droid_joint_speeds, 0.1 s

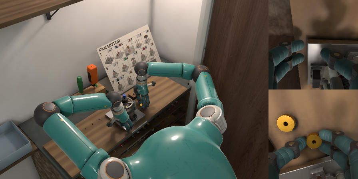R joints 99 65 -60 101 91 -96 -118, 519 -198 30, -4 0 -100, -100 8 4, 18, tips 0 -19 146, 12 17 147, -12 16 147. L joints 131 50 -94 117 -84 57 105, 424 -28 42, 8 -27 -96, 98 19 2, 24, tips 0 20 145, 12 -21 146, -12 -22 146. Torso joints 371. Base. Camera -371 440 1046, 64 -42 -64, -56 -83 -1

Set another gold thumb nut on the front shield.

[0.00, -0.01, 0.00, -0.02, -0.01, 0.00, -0.01, 0.98, 0.000, 0.009, -0.008, 0.000, 0.000, 0.000, 0.000, -0.009, -0.005, 0.00, 0.00, 0.00, 0.00, 0.00, 0.00, 0.01, 0.76, 0.000, 0.000, 0.000, 0.000, 0.000, 0.000, 0.000, 0.000, 0.000, 0.000, 0.000, 0.000, 0.00]
